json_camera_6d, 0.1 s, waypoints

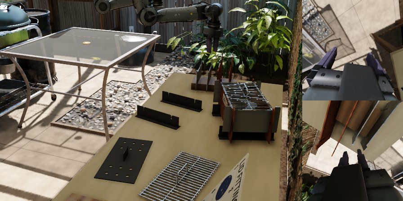R 329 -273 1827, 0 91 41, -90 17 -39, 30. L 41 -506 2249, 0 92 40, 50 35 -79, 94. Base. Camera 661, 0 -91 -40
{"right": {"position": [0.329, -0.273, 1.827], "rotation": [0.427, 0.369, -0.825, -0.904, 0.174, -0.390], "gripper": 0.030}, "left": {"position": [0.041, -0.506, 2.249], "rotation": [0.868, -0.200, 0.455, 0.497, 0.350, -0.794], "gripper": 0.094}, "base": [0.000, 0.000, 0.000]}

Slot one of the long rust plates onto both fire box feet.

{"right": {"position": [0.339, -0.261, 1.799], "rotation": [0.289, 0.386, -0.876, -0.957, 0.117, -0.264], "gripper": 0.030}, "left": {"position": [0.041, -0.506, 2.249], "rotation": [0.868, -0.200, 0.455, 0.497, 0.351, -0.794], "gripper": 0.094}, "base": [0.000, 0.000, 0.000]}
